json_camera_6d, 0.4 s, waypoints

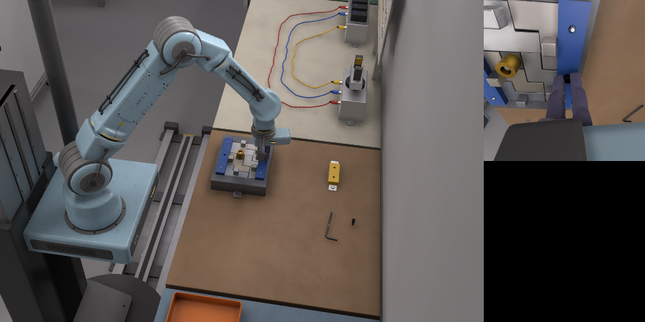R 59 -17 1793, -1 71 71, 99 -8 10, 8. Base. Camera 2163, 2 -71 -70
{"arm": {"position": [0.059, -0.017, 1.793], "rotation": [-0.121, -0.702, 0.702, 0.993, -0.075, 0.096], "gripper": 0.008}, "base": [0.000, 0.000, 0.000]}

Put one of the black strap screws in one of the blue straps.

{"arm": {"position": [0.060, -0.017, 1.797], "rotation": [0.753, -0.450, 0.480, 0.658, 0.536, -0.529], "gripper": 0.000}, "base": [0.000, 0.000, 0.000]}
